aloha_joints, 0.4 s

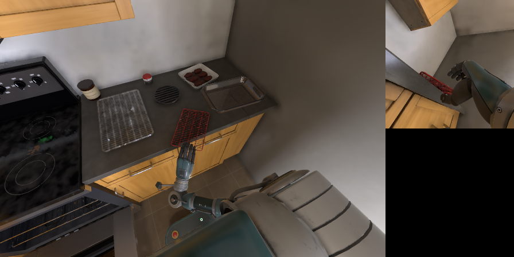R joints -3 14 -52 79 -109 -99 113, 414 -134 929, 79 -59 -17, 13 -11 99, 54, tips 15 12 124, 21 81 126, 4 81 125, -12 82 121, -27 85 110. Torso joints 841. Base. Head -25 55. Camera 117 -33 1552, 52 -24 -82, -42 -91 0
[-0.058, 0.248, -0.899, 1.382, -1.908, -1.721, 1.977, 0.56, 0.015, 0.012, 0.124, 0.021, 0.081, 0.126, 0.004, 0.081, 0.125, -0.012, 0.082, 0.121, -0.027, 0.085, 0.110, 0.841, 0.000, 0.000, 0.000, -0.437, 0.959]

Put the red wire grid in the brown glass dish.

[-0.025, 0.266, -0.875, 1.365, -1.875, -1.687, 2.000, 0.56, 0.015, 0.012, 0.125, 0.021, 0.081, 0.126, 0.004, 0.081, 0.125, -0.012, 0.082, 0.121, -0.027, 0.085, 0.109, 0.841, 0.000, 0.000, 0.000, -0.436, 0.959]
